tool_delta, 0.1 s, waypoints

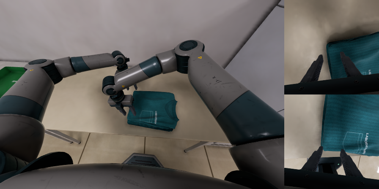R -79 575 290, 23 97 -3, 96 -23 -13, 58. L -78 575 507, 23 97 -3, 96 -24 -13, 57. Base. Head 5 52. Camera 715, 0 79 61, 100 0 0

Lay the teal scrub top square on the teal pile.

R500532484503499500508 L493497476502500500508 B500499500 E501500
